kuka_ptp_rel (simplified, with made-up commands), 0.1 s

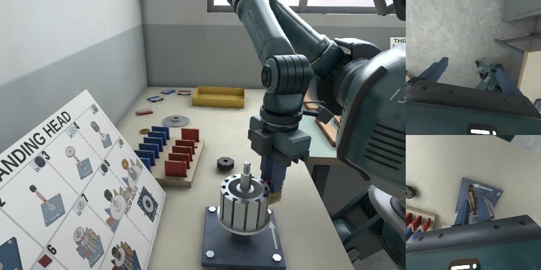R joints 130 12 -110 121 -58 64 74, 287 -5 119, 0 -1 -100, -34 94 -1, 19. L joints 140 25 66 116 50 70 94, -3 561 175, -1 0 -100, 84 -54 -1, 110. Torso joints 283. Base. Camera 472 428 449, -11 -88 -45, -99 12 0

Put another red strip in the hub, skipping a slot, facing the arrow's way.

R: PTP_REL {A1 0.28, A2 0.24, A3 0.43, A4 -0.16, A5 0.50, A6 0.54, A7 -0.25}
